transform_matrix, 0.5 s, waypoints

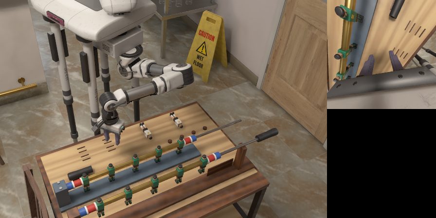R 477 -347 166, 3 -1 -100, -96 -28 -2, 43. Base. Camera 1338 -1047 1371, -47 57 -68, 75 66 4
matrix: 0.276 -0.961 0.027 0.477 -0.961 -0.277 -0.007 -0.347 0.015 -0.024 -1.000 0.166; gripper: 0.043
base: 0.000 0.000 0.000

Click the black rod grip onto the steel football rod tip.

matrix: -0.254 -0.959 0.126 0.442 -0.901 0.282 0.330 -0.449 -0.352 -0.030 -0.936 0.135
